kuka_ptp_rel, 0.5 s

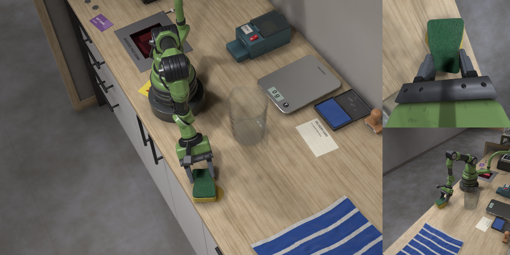R joints 61 58 130 160 46 -3, 170 -272 36, 33 -41 -85, -87 -49 -10, 50. Camera 606 -1211 1542, -27 57 -78, 95 31 -10

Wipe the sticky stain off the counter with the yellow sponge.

PTP_REL {A1 -2.06, A2 1.44, A3 -1.08, A4 -0.29, A5 0.49, A6 -0.20}
GRIP(49.1)
